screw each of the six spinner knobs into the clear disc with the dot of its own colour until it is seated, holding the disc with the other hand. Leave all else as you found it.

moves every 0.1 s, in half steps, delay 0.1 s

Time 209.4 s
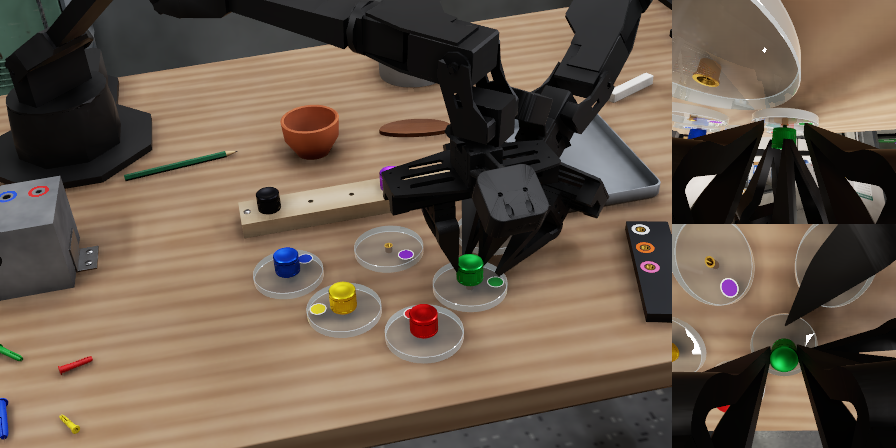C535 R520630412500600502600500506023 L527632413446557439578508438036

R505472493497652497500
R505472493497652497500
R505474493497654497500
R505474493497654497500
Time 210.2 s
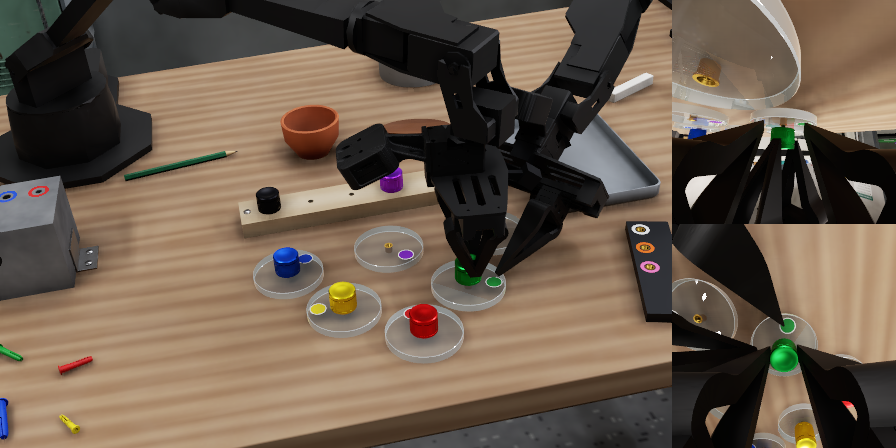C535 R520630412500600502487502401023 L527632413446557439578508438036

hold
hold
hold
R506472495496454493510
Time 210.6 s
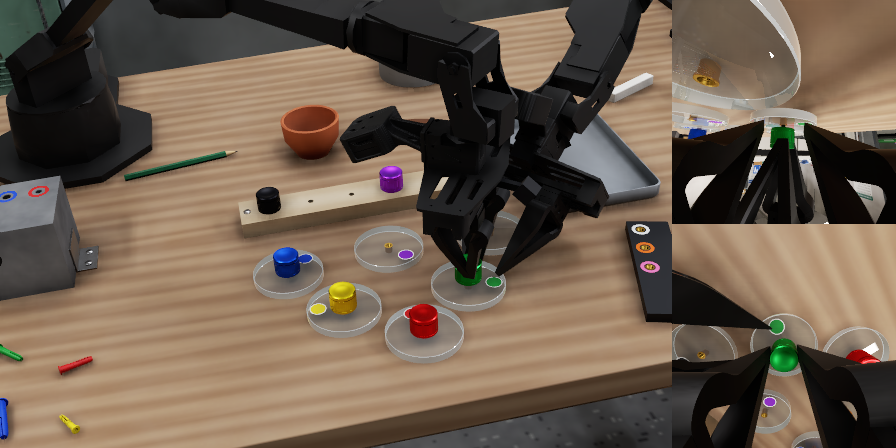C535 R520630412500600502464502407023 L527632413446557439578508438036

R506472495496404493508
R506472495495364494500
R505472493495352494500
R505472493495350494500
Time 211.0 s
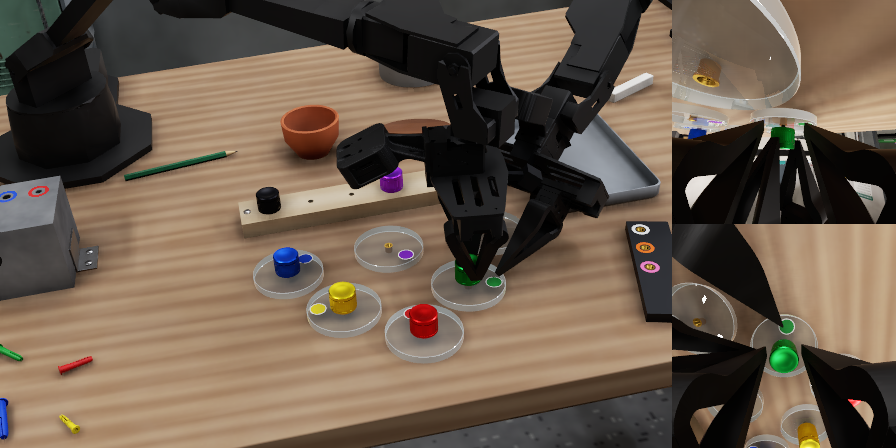C535 R521630412500600502516502401032 L527632413446557439578508438036

R505472493495348494500
R505472493495348494500
R506470492494348492500
R506470492494348492500
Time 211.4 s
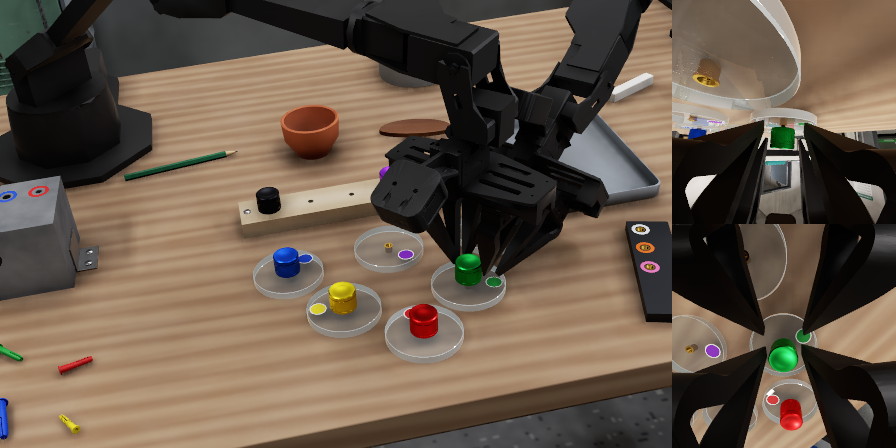C535 R520630412500600502591501459032 L527632413446557439578508438036

R506470492495348494500
R505470493495348494500
R505470493495348494500
R508472494494348492500
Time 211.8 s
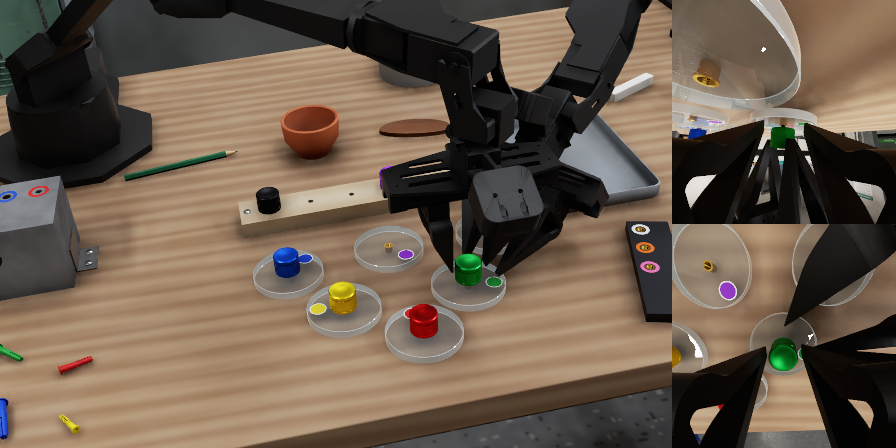C535 R520630412499600502594500534032 L527632413446557439578508438036

R508472494494348492500
R508472494494348492500
R506472495495356494500
R505472496496396495500
